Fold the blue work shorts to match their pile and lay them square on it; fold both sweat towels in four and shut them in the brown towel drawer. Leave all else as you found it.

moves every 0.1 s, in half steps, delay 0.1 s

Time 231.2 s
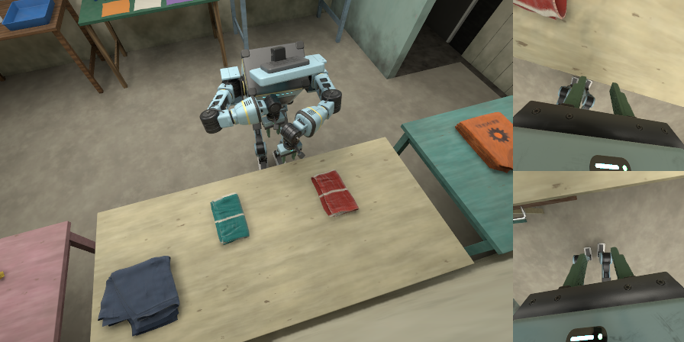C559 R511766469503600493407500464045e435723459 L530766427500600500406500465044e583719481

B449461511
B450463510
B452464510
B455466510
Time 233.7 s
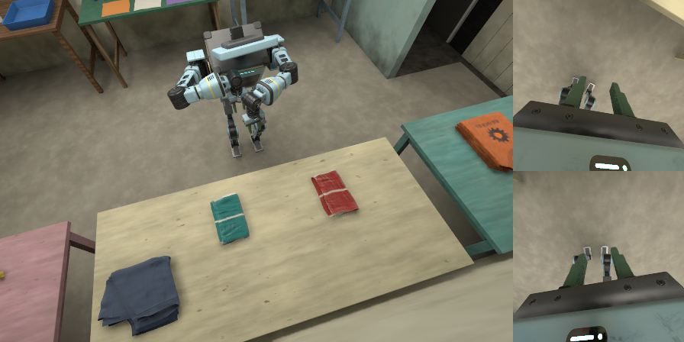C559 R467766512503600494408500460045e392723497 L492767473502600499408502460044e541719531

R488504473500518498500 L536514504495514488500
R486504469500522498503 L548518503493518486500
R484504461500526498500 L560522502493524484500
R481504457500528498500 L566526504493526482500
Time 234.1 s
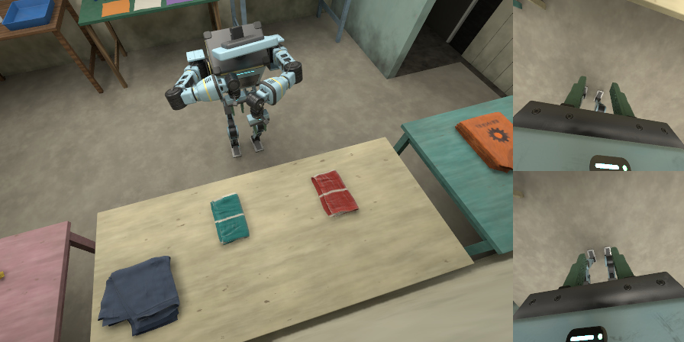C559 R464767505504600493403502475048e388725498 L502771474512599494404510473044e549720533

R479504453500530498500 L568526504493528482500e549494517
R479504451500532498500 L570526504491528481500
R479504451500532496500 L572526503491528481500
R479506451500532496500 L570528504493528480500
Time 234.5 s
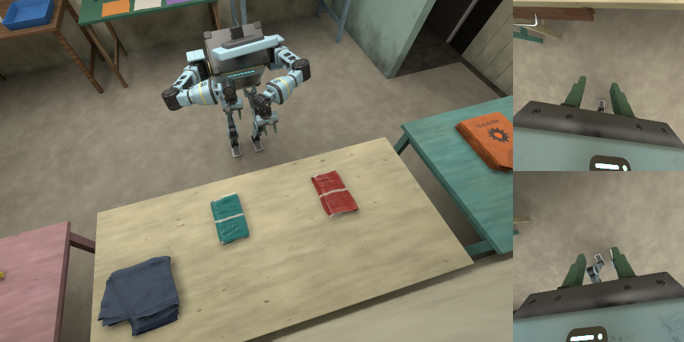C559 R460768495504600492400504498048e383726499 L518777475523596483403522493044e560719537

R479506451500532498500 L570526502491528481500
R479506453500532498500 L570526504491530481500
R479504451500532498500e484498505 L570526504491530481500e550502529
R479504451500532498503 L570526504491528481497e548500531
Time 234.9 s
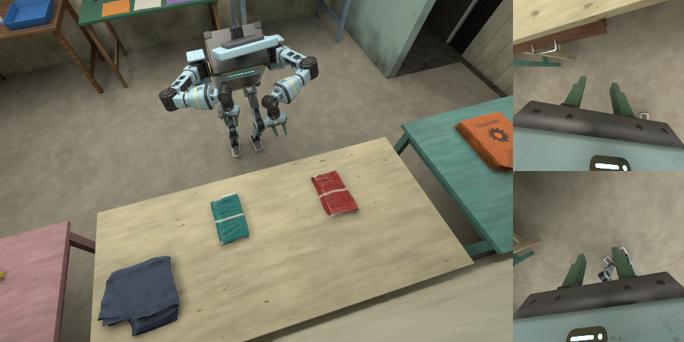C559 R456769486504600492402506520048e380728500 L531782476531591472407535510044e568720542

R479504451500530496500 L570524502491528481497e546504531
R479506451500530496500 L570526502493528480500e546506533
R479504453500532498500 L568526502493528480500
R479504453500532498500 L568524504491528481500
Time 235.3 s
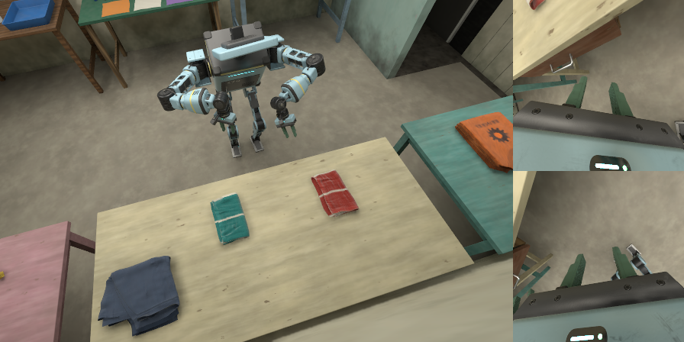C559 R451770475505600491410508542051e377728500 L546788476537584459417549526041e579721549

R479506451500532498500 L568526504491528481500
R479506451500532498500 L568526502491528481500
R479504451500532496500 L568526502491528481500e543512545
R479504451498532496503 L568526504491528481500
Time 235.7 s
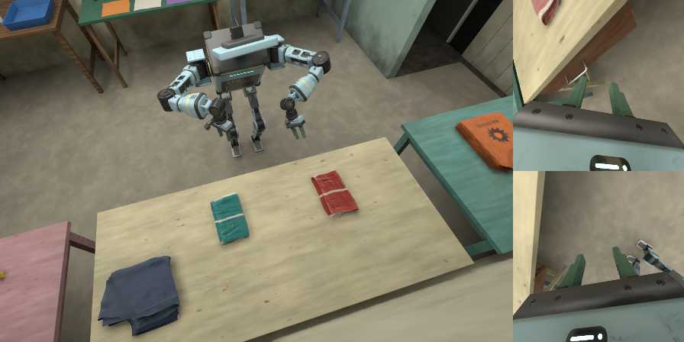C559 R446771463504599491425510565051e376729501 L563794477538574444435564540041e591725560

R479504453498532498500 L564524504491530481500
R479504453500532498500 L564526504491530481500e548542557
R479506451500532498500 L566526504491528481500
R479506451500530498500 L566526504491528483500
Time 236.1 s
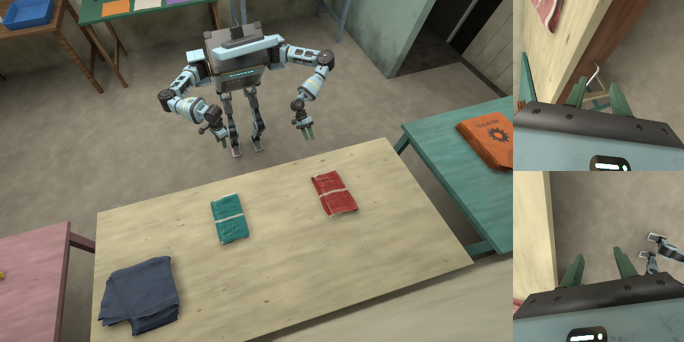C559 R442772452504599489443511581054e377730500 L577800478535564431455576547041e600732572

R479506453500530496500 L564524502491528483500e532538560
R481504455500530496500 L562524504491526483500e530546562
R483504459500528498500 L556522504491524483500e521536551
R484504465500524500500 L546518503493522484500
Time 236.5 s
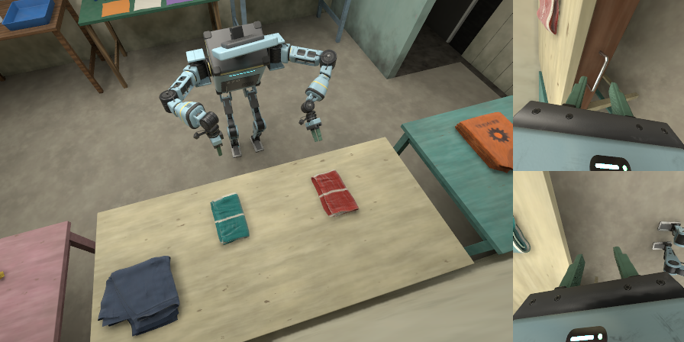C559 R438773443504599489463511592054e380731499 L591805479528555421475583549041e606740584

R486500473498518498500 L536514502495518488500
R489502479500514498500 L528512502496512492500
R493502486500510500500 L518508503498508494500
R498502492 L512504501498504496500
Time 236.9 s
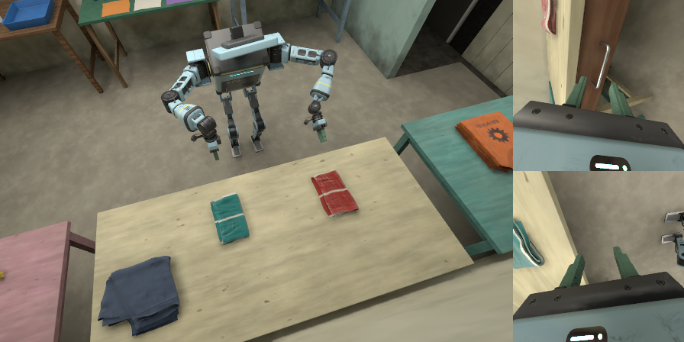C559 R435773438503599489473512596054e381731499 L597807480523551417485586549041e607742588

R500500496500502500500
R500500498
hold
hold
L500502496500502500497
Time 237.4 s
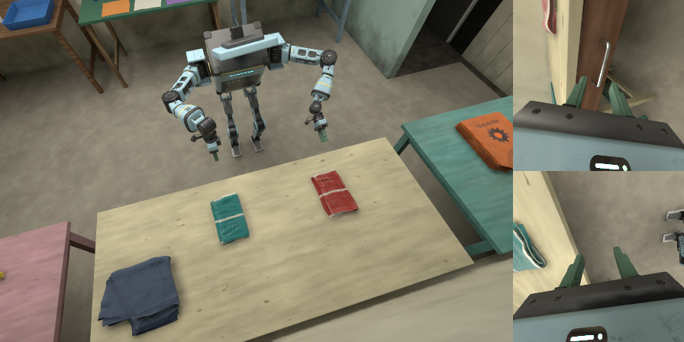C559 R435774437503599489474512596054e382731498 L598808480523550416487587548041e607743589

L501506492500502500496
L505512486
L507518482
L506524474500502502500
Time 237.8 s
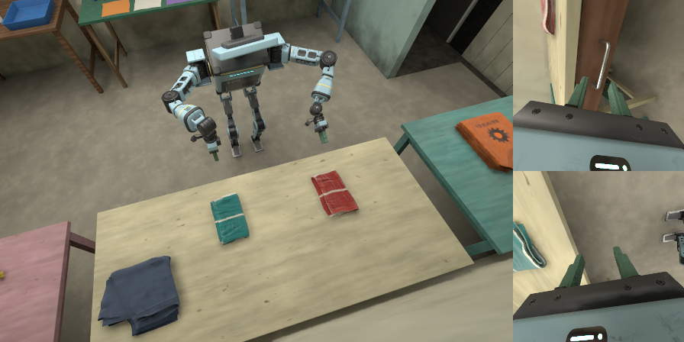C559 R435774437503599489474512596054e382731498 L599810477522550416488587548037e607744587

L508528467500502502494
L510530461500502500500
L509530459
L509528459
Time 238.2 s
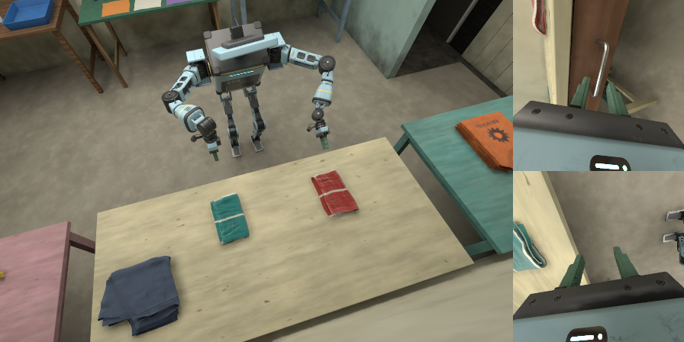C559 R435774437503599489474512596054e382731498 L600816470521550416488587549031e605747581

L510524461
L508518467
L504514474
L505510482
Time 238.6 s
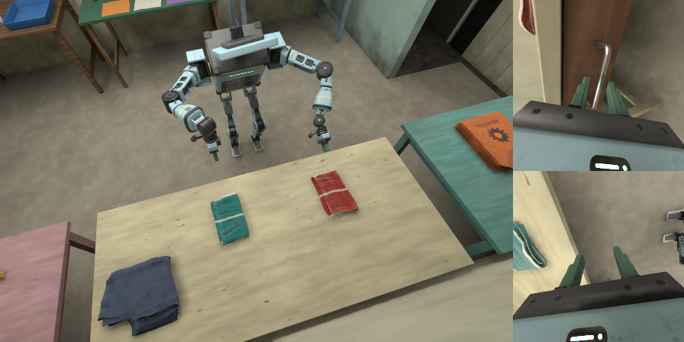C559 R435774437503599489474512596054e382731498 L603821462521550416488587549031e600752572

L503506490
L502502496
hold
hold
L500500500500500500469
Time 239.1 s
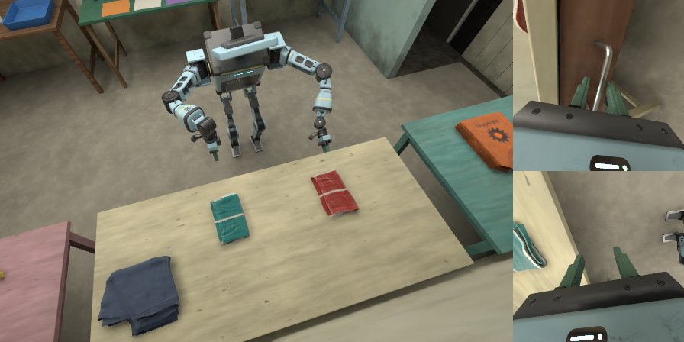C559 R435774437503599489474512596054e382731498 L603822460521550416488587549031e599753571

hold
hold
hold
hold
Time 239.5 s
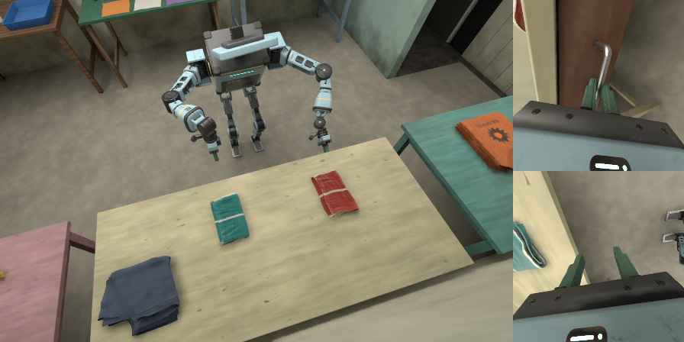C559 R435774437503599489474512596054e382731498 L603822461521550416487586549010e599753571

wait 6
L498496502
L498496506
L497496510
L493498518
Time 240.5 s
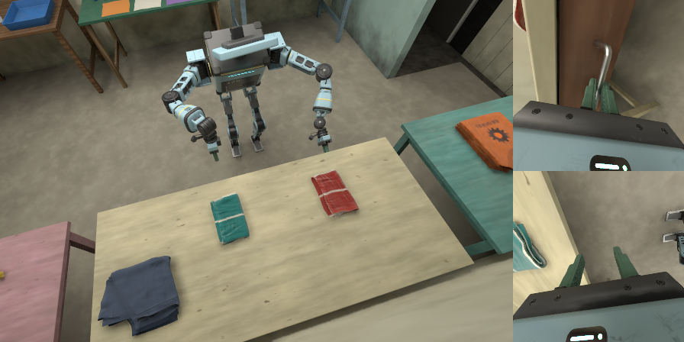C559 R435774437503599489474512596054e382731498 L603822461521550416486586548010e599753571

L492498529500502498500
L490498535
L490498539
L489498543
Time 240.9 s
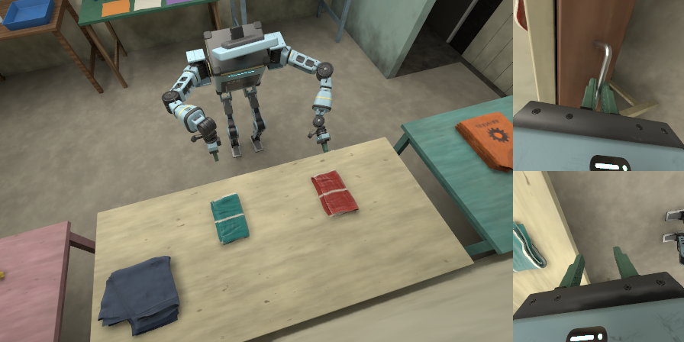C559 R435774437503599489474512596054e382731498 L602822466521550416486587548010e602753576

L489498549500502500500
L489498551
L489498551
L489498551
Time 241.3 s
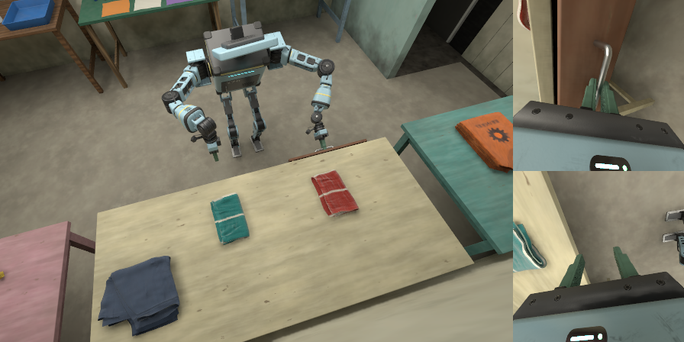C559 R435774437503599489474512596054e382731498 L599822475521550416486587548010e605753583

L489498553502500500500
L489498555
L491498553
L491498553
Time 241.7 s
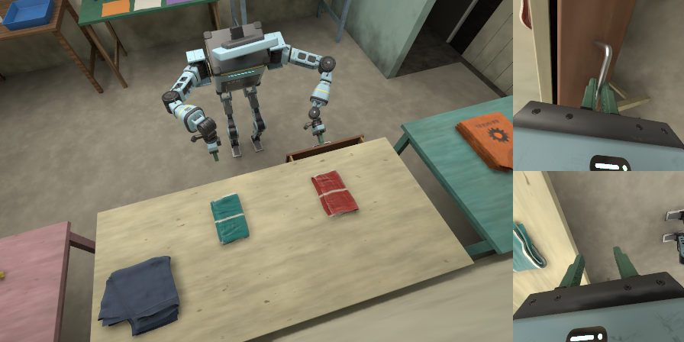C559 R435774437503599489474512596054e382731498 L597822483521550416486587548010e606753589

L491498553
L491498555
L493498555
L493500553
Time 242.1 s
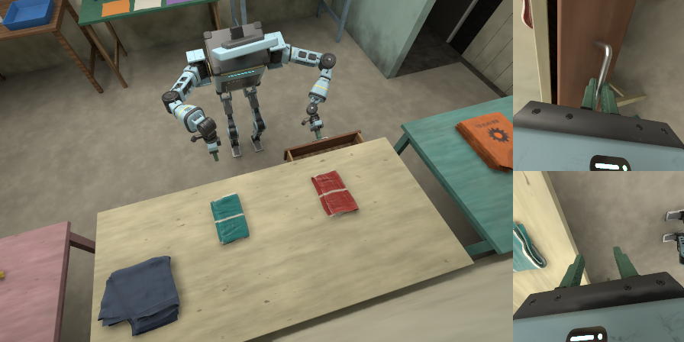C559 R435774437503599489474512596054e382731498 L594822493521550416486586548010e608752598

L493500553
L495500552
L495500548
L497500542
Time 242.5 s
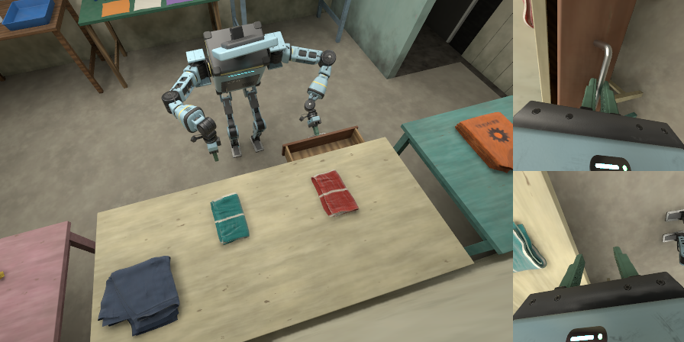C559 R435774437503599489474512596054e382731498 L592822501521550416486587548010e609752605

L498500538
R500498502 L500500534
L500500530500498500500
L502500526
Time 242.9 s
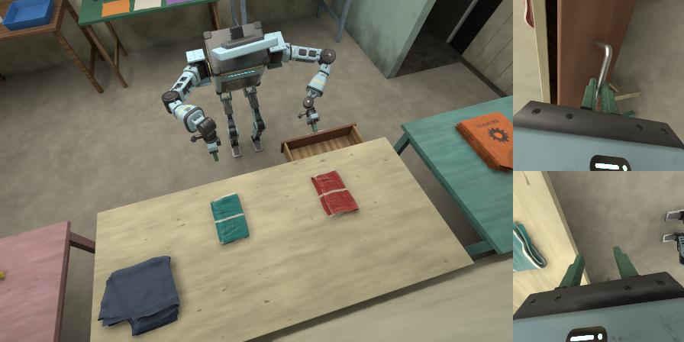C559 R435774437503599489474512596054e382731498 L591822506521550416486587548010e609752609

L503500520
L503500516502496500500
hold
hold
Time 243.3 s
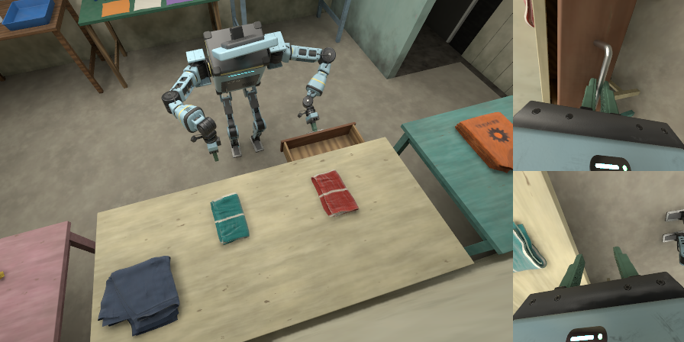C559 R435774437503599489474512596054e382731498 L590822507521550416486586548010e609752610

hold
L505500514
L503500518
L501500522
L501500522
L501500522500496500500
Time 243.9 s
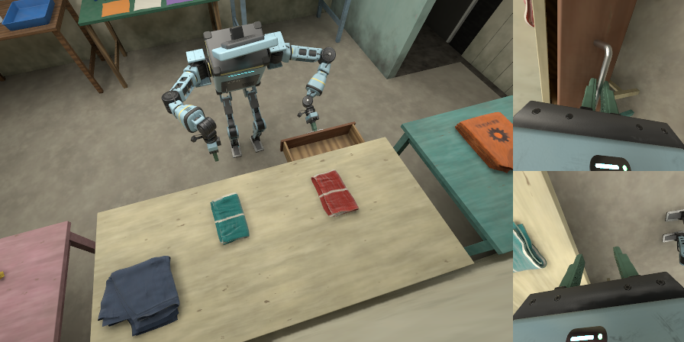C559 R435774437503599489474512596054e382731498 L590822509522550416486586548010e610752611

L500500524
L500500524
L499500522
L499500522
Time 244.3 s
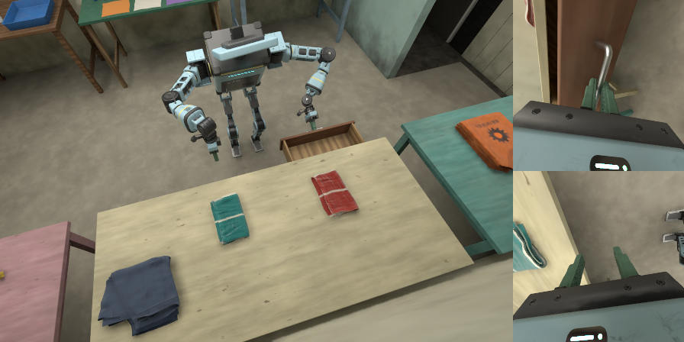C559 R435774437503599489474512596054e382731498 L589822511522550416486587548010e610751613

L500500524
L500500524
L499500522
L499500522502498500500
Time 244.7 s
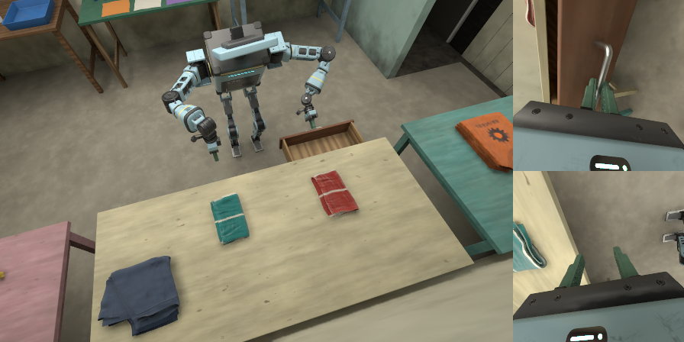C559 R435774437503599489474512596054e382731498 L589822514522550416486587548010e609751614

L497500522
L498500524
L498500524
L497500522
